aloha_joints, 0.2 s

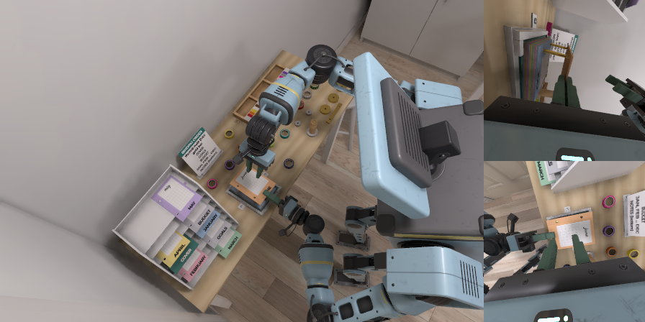R joints 125 24 -95 91 -82 74 2, 545 -41 214, 11 23 -97, 91 -42 0, 30. L joints 64 27 -86 109 125 54 7, 500 -16 79, 89 -46 2, -1 2 100, 2. Torso joints 413. Base. Camera 417 404 1224, 16 -42 -89, -98 -18 -9
[1.110, 0.479, -1.495, 1.901, 2.190, 0.944, 0.118, 0.02, 2.190, 0.418, -1.650, 1.591, -1.428, 1.300, 0.032, 0.27, 0.413, 0.000, 0.000, 0.000]

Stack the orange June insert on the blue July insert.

[1.100, 0.475, -1.498, 1.878, 2.221, 0.932, 0.115, 0.03, 2.190, 0.418, -1.649, 1.589, -1.428, 1.300, 0.031, 0.27, 0.413, 0.000, 0.000, 0.000]
